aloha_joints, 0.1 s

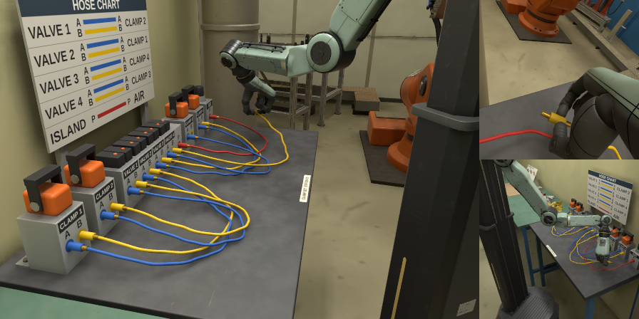R joints -27 24 66 -35 -96 115, 629 141 77, 17 6 -98, 6 -100 -5, 0, tips 20 42 127, 26 68 130, 8 54 75, -13 52 67. Torso joints 830. Base. Camera -587 653 462, 86 -32 -39, -35 -94 0
[-0.472, 0.425, 1.155, -0.606, -1.676, 2.005, 0.00, 0.020, 0.042, 0.127, 0.026, 0.068, 0.130, 0.008, 0.054, 0.075, -0.013, 0.052, 0.067, 0.830, 0.000, 0.000, 0.000]

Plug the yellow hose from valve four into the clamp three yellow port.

[-0.491, 0.391, 1.227, -0.563, -1.629, 1.894, 0.00, 0.027, 0.064, 0.115, 0.030, 0.047, 0.117, 0.008, 0.055, 0.075, -0.013, 0.052, 0.067, 0.830, 0.000, 0.000, 0.000]
